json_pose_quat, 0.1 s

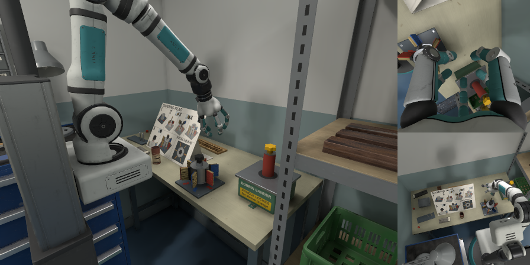R 519 -34 240, 37 -2 -93, 26 -96 13, 55, tips 0 -36 147, 34 -11 146, 21 29 146, -21 28 146, -34 -11 147. Base. Camera -109 -643 526, 62 71 -33, 75 -66 -2
{"arm": {"position": [0.519, -0.034, 0.240], "rotation": [0.039, 0.972, 0.141, 0.182], "gripper": 0.055, "thumb": [0.000, -0.036, 0.147], "index": [0.034, -0.011, 0.146], "middle": [0.021, 0.029, 0.146], "ring": [-0.021, 0.028, 0.146], "little": [-0.034, -0.011, 0.147]}, "base": [0.000, 0.000, 0.000]}

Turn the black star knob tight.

{"arm": {"position": [0.552, -0.037, 0.287], "rotation": [0.064, 0.951, 0.139, 0.269], "gripper": 0.056, "thumb": [0.000, -0.036, 0.146], "index": [0.034, -0.012, 0.146], "ring": [-0.022, 0.029, 0.146]}}
